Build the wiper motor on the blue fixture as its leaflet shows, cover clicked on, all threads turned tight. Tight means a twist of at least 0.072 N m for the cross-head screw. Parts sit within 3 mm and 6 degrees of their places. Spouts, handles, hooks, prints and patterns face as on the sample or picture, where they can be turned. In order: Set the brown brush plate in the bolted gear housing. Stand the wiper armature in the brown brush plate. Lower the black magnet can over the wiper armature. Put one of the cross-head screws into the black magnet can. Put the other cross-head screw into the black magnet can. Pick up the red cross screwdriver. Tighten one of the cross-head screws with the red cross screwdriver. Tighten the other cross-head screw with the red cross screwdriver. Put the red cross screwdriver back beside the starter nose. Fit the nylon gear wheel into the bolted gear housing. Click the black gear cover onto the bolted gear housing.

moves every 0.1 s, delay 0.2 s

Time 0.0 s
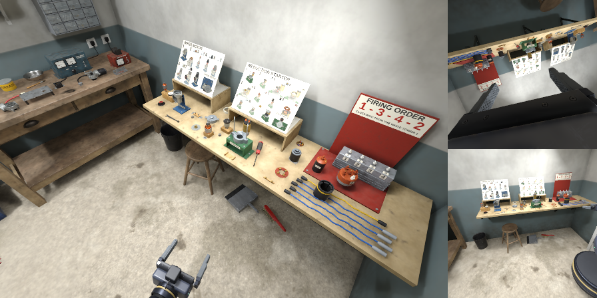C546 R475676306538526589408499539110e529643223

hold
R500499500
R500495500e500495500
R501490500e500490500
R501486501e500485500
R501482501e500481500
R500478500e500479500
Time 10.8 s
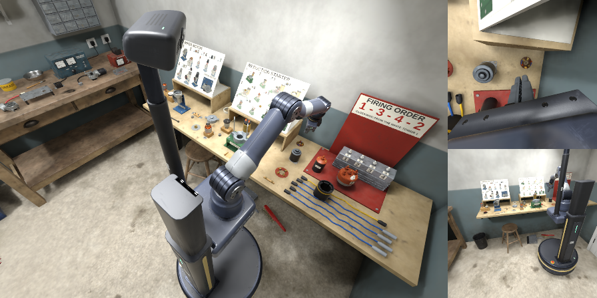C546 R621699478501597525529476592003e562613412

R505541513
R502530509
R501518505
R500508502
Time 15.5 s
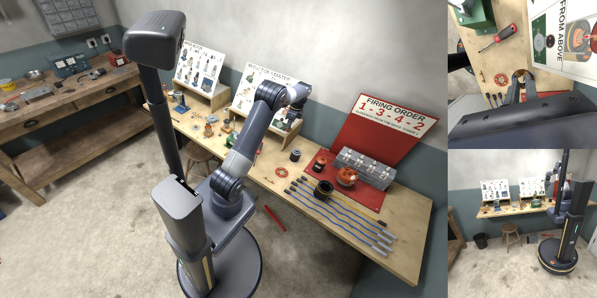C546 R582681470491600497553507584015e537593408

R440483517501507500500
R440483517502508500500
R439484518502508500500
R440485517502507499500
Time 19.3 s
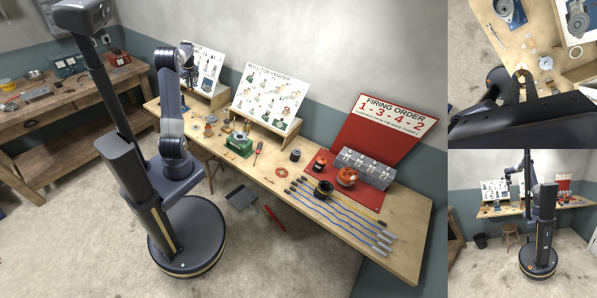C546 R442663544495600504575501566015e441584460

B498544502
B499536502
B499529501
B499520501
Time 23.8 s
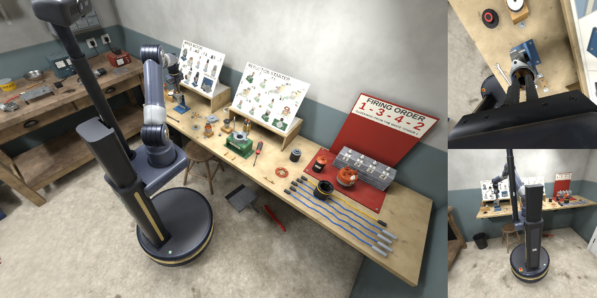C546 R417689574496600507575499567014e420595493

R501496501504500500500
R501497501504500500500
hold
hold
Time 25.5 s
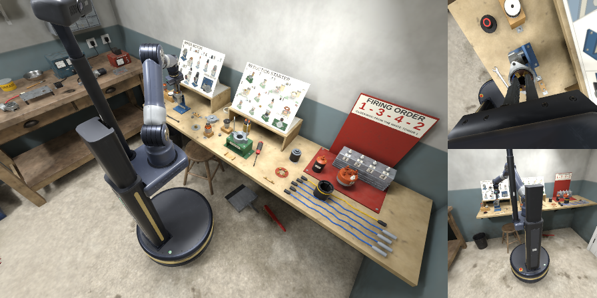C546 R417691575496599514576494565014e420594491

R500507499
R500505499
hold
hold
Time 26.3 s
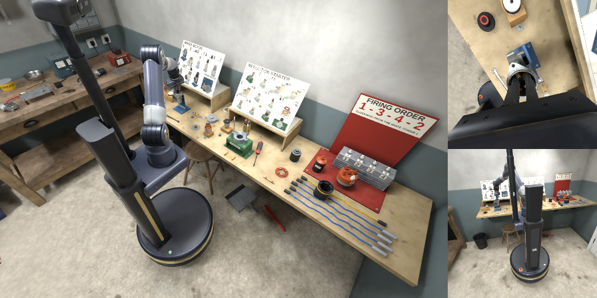C546 R417695575496599514576494565012e420595493

hold
hold
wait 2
R501499499
R501498499
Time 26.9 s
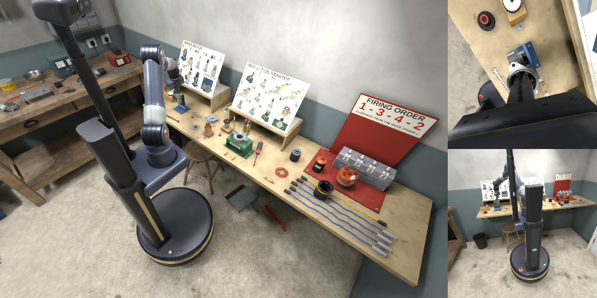C546 R417696574496599514576494565005e420595493

R500493499
R500485499
R500475499
R499466501500501500510
R492464508501503501500
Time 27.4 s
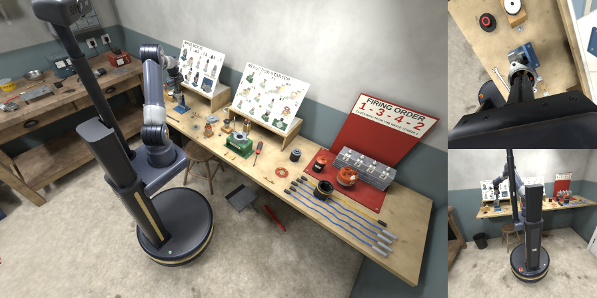C546 R417689575496599514576494565005e420593491

R484466517503506502520
R476474526504510503500
R469484535506513505514
R465498541507515506500
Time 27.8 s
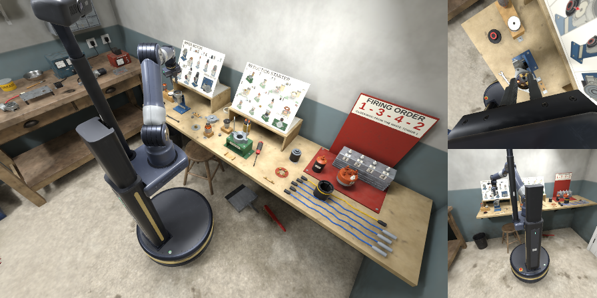C546 R410675582495598518582494557026e417593491

R462508545507516506514
R463517544507515506500
R464525544508515506512
R469532540507513505500
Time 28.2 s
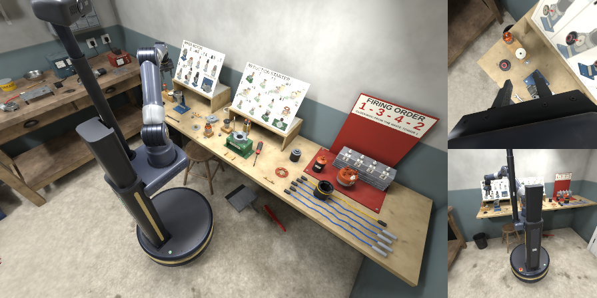C546 R394678601492596528593497536049e411604503

R474536536506510505500
R482536528504506503500
R490533520503503502500
R495524512502502501500
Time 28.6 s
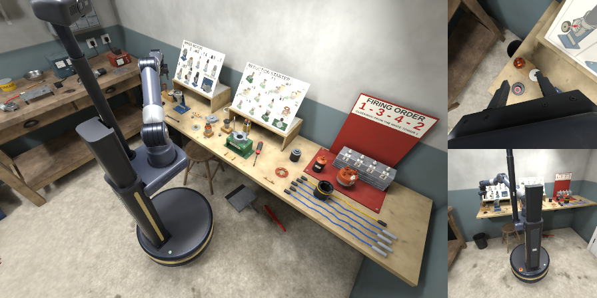C546 R382693617492593536598500521058e404621515

R498514506
R500506502
hold
hold
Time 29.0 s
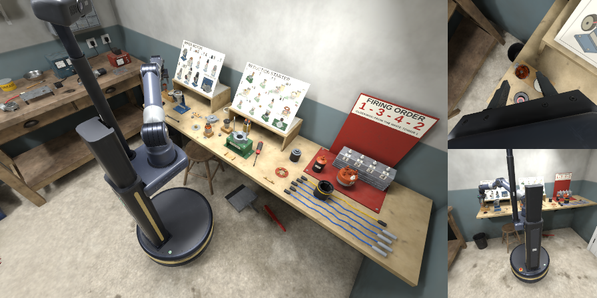C546 R381701621492592538598501519058e403628518

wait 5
R500501500
R499503501
R499509504
R499513507500499501492
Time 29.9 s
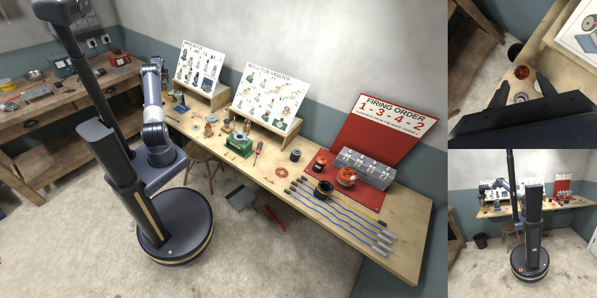C546 R381701621492592538598501519058e403629518

R499516508
R499515506501500500491
R499512504
R500507503
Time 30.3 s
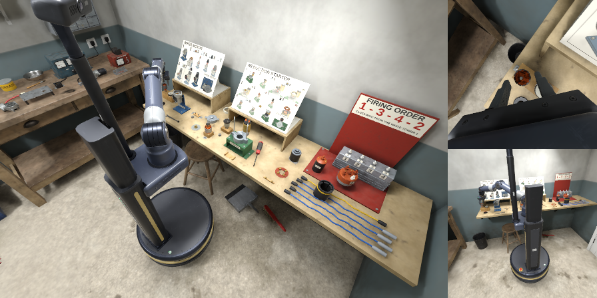C546 R380708625491592538598502520049e403637522

hold
hold
R500498499500500500460
R500499499500500500460
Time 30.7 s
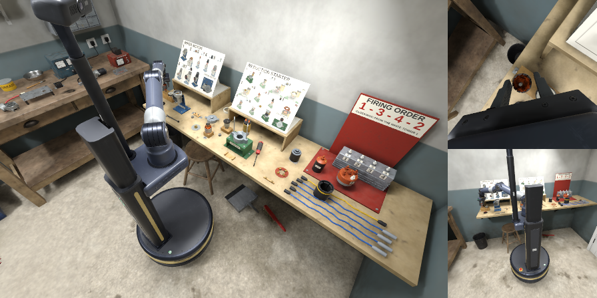C546 R380711626491592538598501520049e403640523

R500500498500500500460
hold
hold
hold
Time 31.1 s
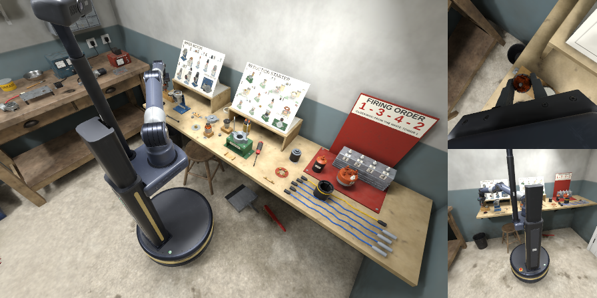C546 R380711626491592539598501520035e403640523

R500494499
R500487499
R500478499
R500471498
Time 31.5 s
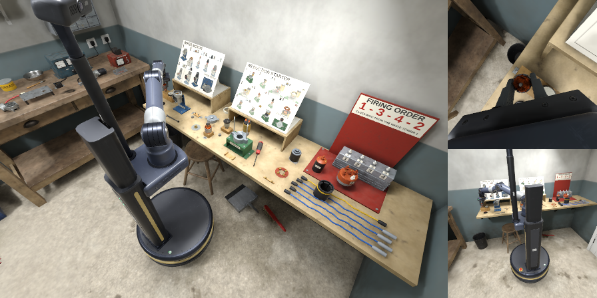C546 R380709626491592538598501520035e403640522

R500463499
R501459498
R502460496
R505463493
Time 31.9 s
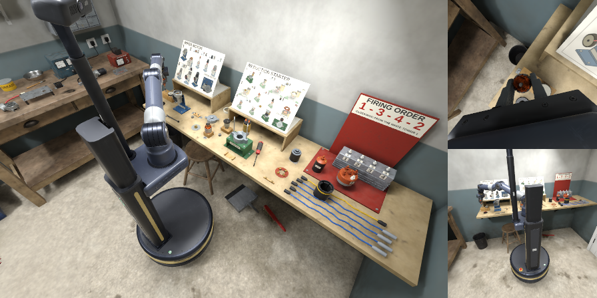C546 R380694626491592538598501520035e403635521

R511460486
R516455479
R519454472
R520457466
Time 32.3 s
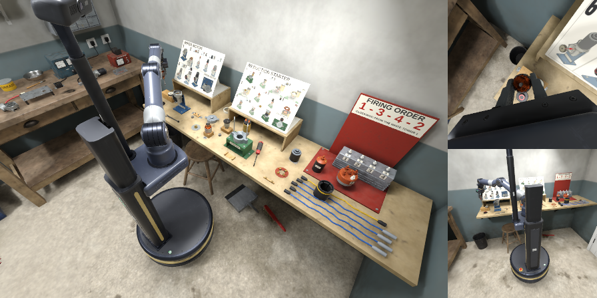C546 R384677621491592538598501520035e406622515

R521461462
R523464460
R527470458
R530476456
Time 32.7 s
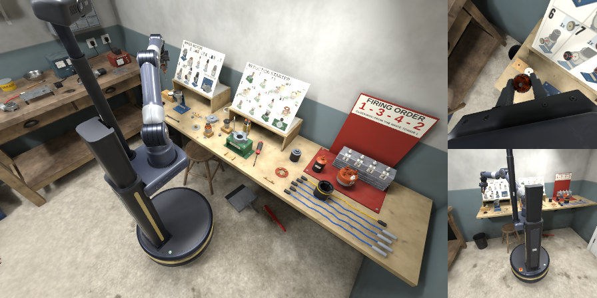C546 R394660606491592539598501520035e411601499

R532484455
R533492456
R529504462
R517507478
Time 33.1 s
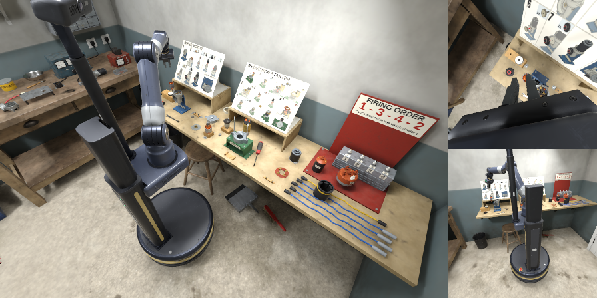C546 R408653587491592539598502520009e417587480

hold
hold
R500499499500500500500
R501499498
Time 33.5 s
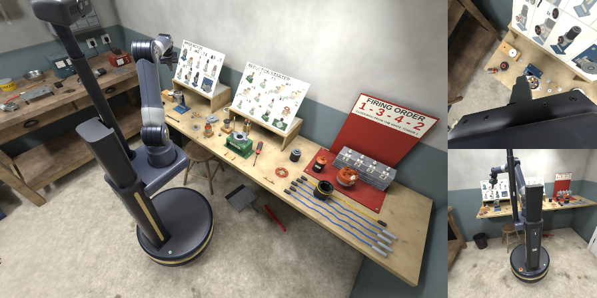C546 R412655581491592538598501520000e419584476

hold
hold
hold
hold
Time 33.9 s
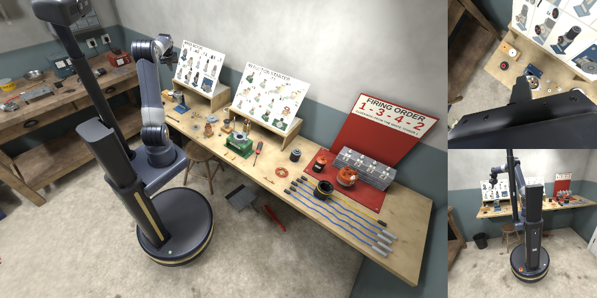C546 R412655581491592539598502520000e419584476

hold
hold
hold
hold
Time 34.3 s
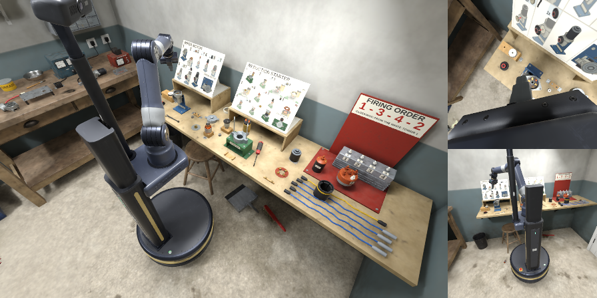C546 R412655581491592539598502520000e419584476

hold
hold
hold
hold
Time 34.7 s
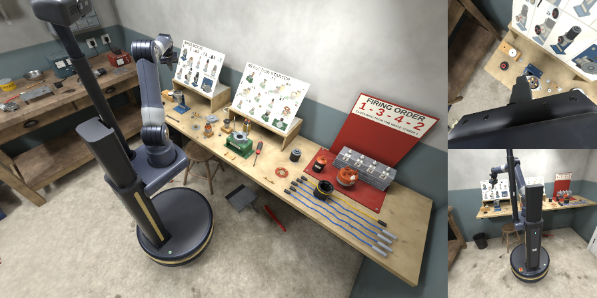C546 R412655581491592539598502520000e419584476

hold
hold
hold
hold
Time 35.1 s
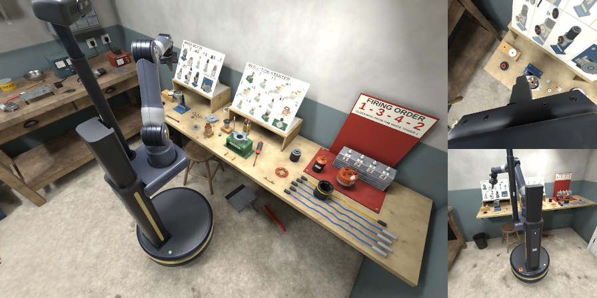C546 R412655581491592539598502520000e419584476

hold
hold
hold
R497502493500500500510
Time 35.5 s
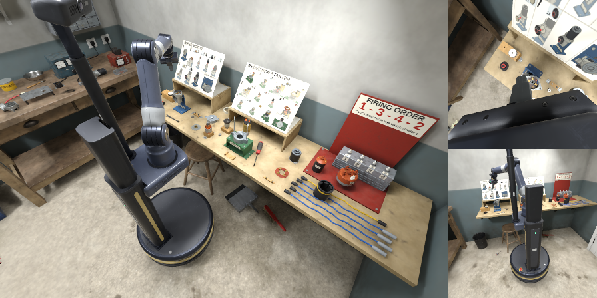C546 R412655581491592539598502520000e419584476

R493506486499499500519
R486511475498499499500
R480517465498499499519
R475521455497498499500
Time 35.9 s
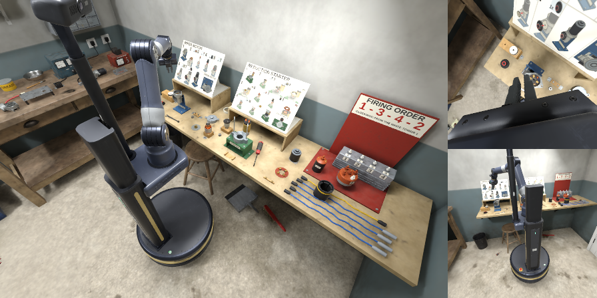C546 R409658576491592537598501521019e417583472

R472524449496497498511
R471526447497497499500
R471527447497497499510
R471527447496497499500
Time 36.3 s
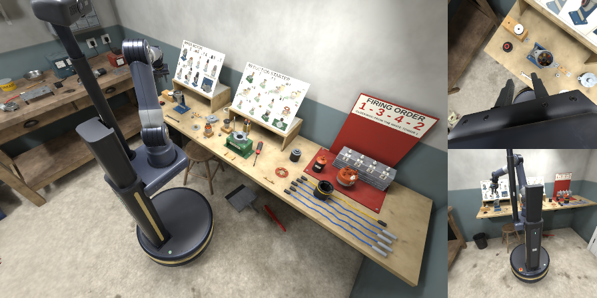C546 R397668555492594533597500524039e415578460

R472526448496496500511
R472527447497496500500
R473526449497496500500
R476523455497496500500
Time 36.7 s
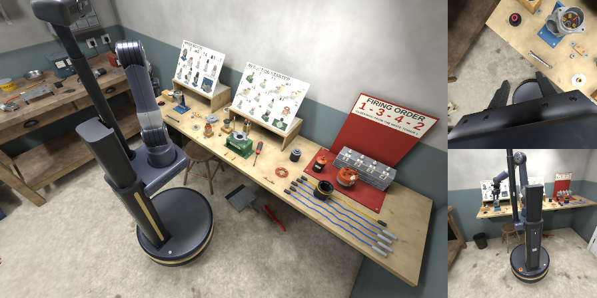C546 R385681531492596528596499529058e413576450

R480520462498497501500
R487513475498498501500
R493507485
R497503492
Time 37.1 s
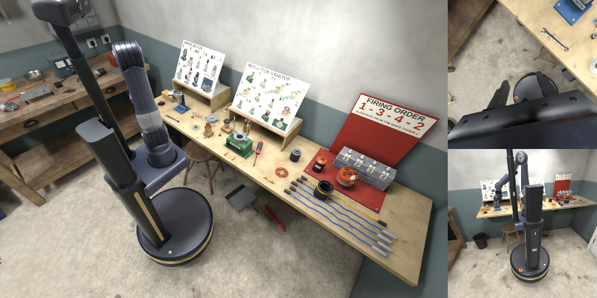C546 R376689515491596525594500533058e413576446

hold
hold
hold
hold
hold
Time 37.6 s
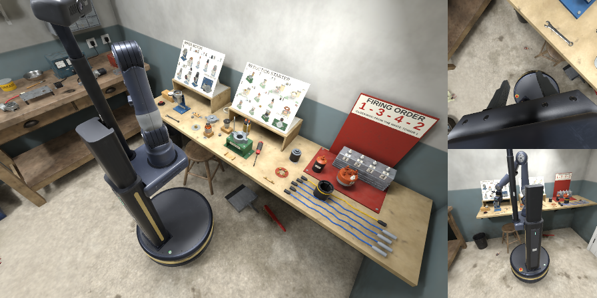C546 R375690513491597524594500534058e413576446

hold
hold
R501500500
R501500501
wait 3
B499502500
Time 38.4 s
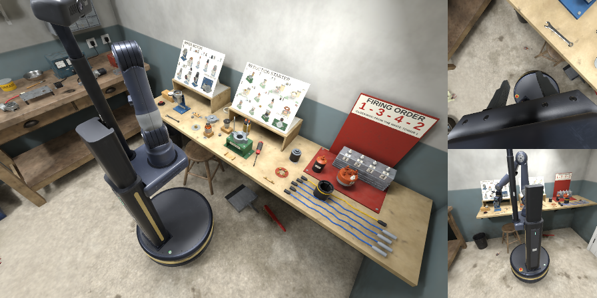C546 R375690514491597524594500534058e412576446

B498509500
B496520500
B493530500
B491539500
B489547500
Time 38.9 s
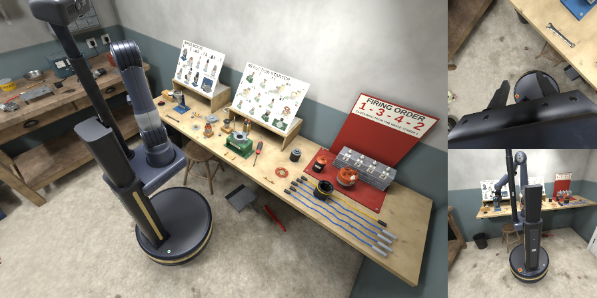C546 R370690516491597524594501534058e405576450

R499500500 B488554500
B487559500
B486562500
B485564500
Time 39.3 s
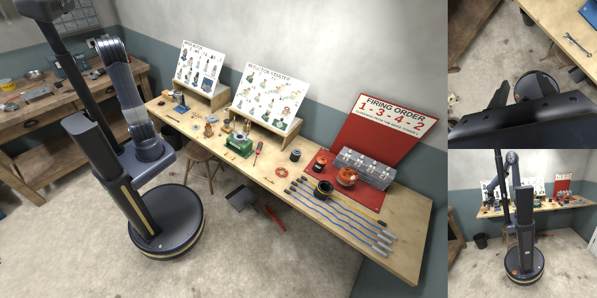C546 R350690527491597524594501534058e384576461

B485564500
B486563500
B487560500
B487555500
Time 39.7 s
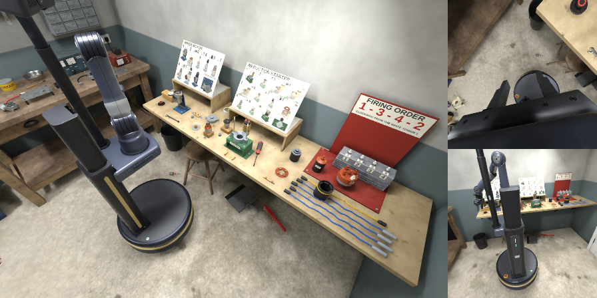C546 R324690540491597524594500534058e358576474

B489548500
B490542500
B493533500
B495523500
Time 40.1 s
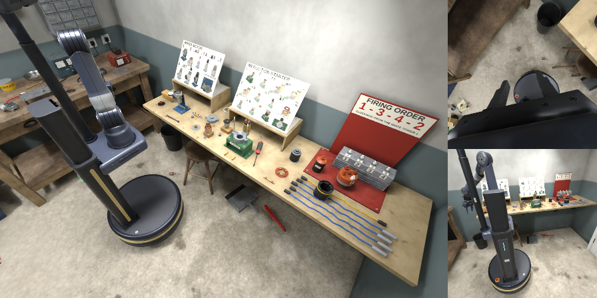C546 R303690551491597524594500534058e339576484

B497512500
hold
hold
hold
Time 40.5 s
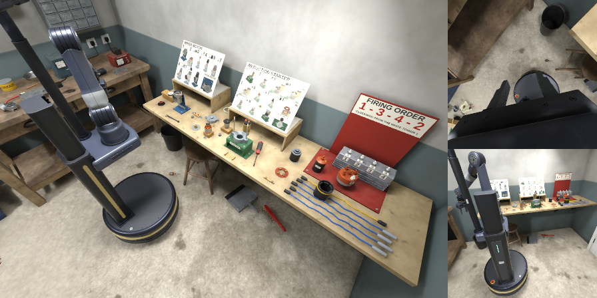C546 R295690555491597524594500534058e333576487

hold
hold
hold
hold
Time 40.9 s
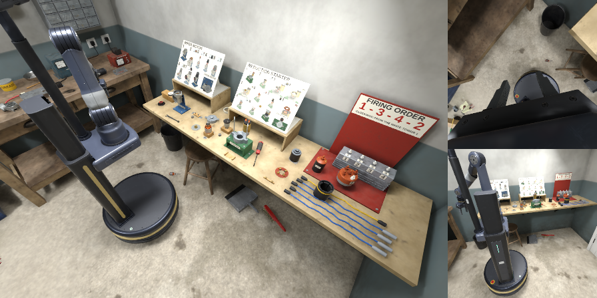C546 R295690555491597524594500534058e333576488

R501501499
R501504500e500504500
R501507500e500509500
R501510499e501512499
R501513499e500514499
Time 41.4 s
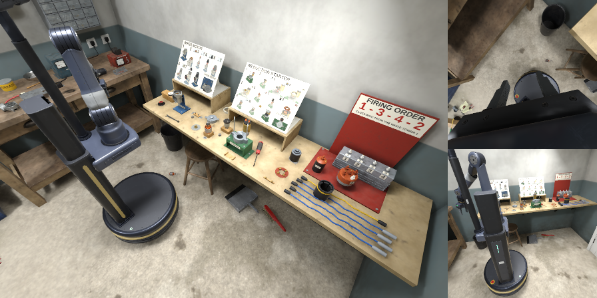C546 R295692555491597524594500534058e332578488

R500516500e500517500
R500519500e500520500
R501522499e500521501
R501524499e498521503
